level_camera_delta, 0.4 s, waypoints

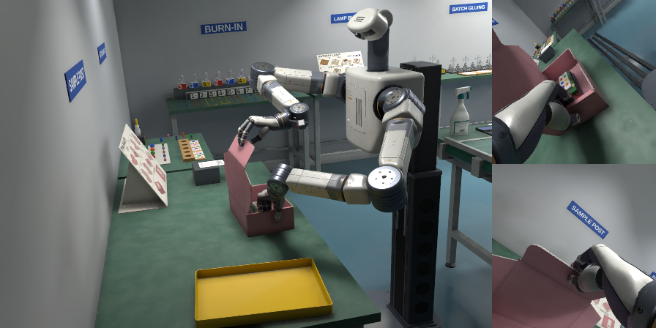R -37 455 1609, -66 73 -18, -70 -69 -20, 0, tips 15 42 124, 21 54 125, 4 55 125, -13 55 123, -28 57 110. L 52 688 1507, -4 99 11, 26 12 -96, 4, tips 15 -36 125, 21 -55 125, 4 -56 125, -12 -56 122, -28 -56 110. Base. Camera 1544, -2 31 95, 100 7 0

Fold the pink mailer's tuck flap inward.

R515534504490501535500t502516494i499490496m500496499r501495498l501497499 L500504500500499499496t502479492i499510496m500504498r500502499l501503499
